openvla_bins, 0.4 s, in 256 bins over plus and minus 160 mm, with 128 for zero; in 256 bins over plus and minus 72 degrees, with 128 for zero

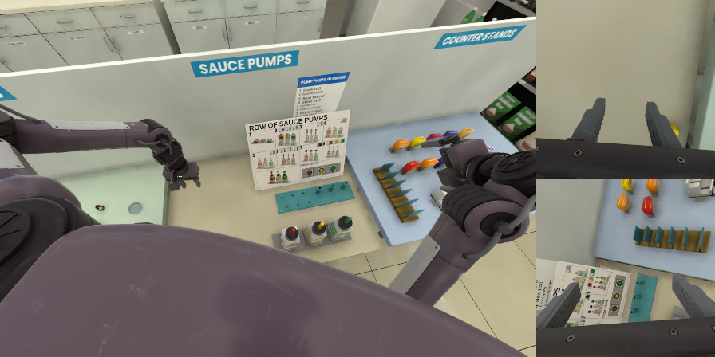R 412 -31 469, 20 -15 97, 44 90 5, 110. L -310 25 779, 1 50 87, -100 7 -4, 48. Base. Camera 1583, 0 -50 -87

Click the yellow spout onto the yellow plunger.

128 128 128 128 128 128 255 99 119 147 128 113 103 111 128 128 128
